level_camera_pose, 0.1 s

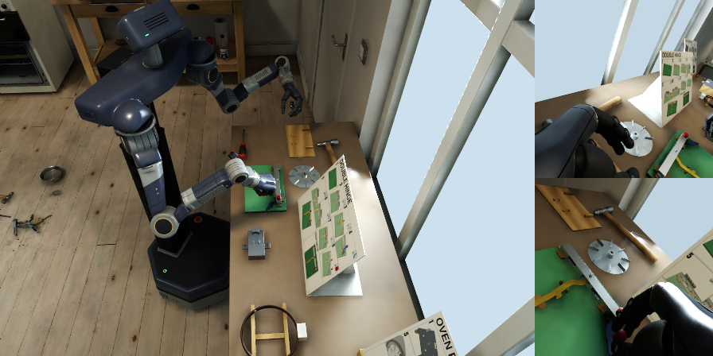R -18 1125 957, -5 99 9, 89 1 45, 7, tips 15 37 124, 24 57 125, 6 59 125, -10 43 56, -22 42 51. L 89 1037 1348, -37 57 -73, -89 0 46, 22, tips 15 -29 124, 24 -65 125, 6 -66 125, -10 -40 66, -22 -39 59. Base. Camera 2077, 0 74 68, 100 0 0
R495781489495599509589501545007t500500500i500500500m500500500r500500500l500500500 L522759587463557427411500546022t500500500i500500500m500500500r500500500l500500500 B500500500

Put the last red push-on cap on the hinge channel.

R501781501496599509591500542000t502514496i498492497m501493497 Li500499500
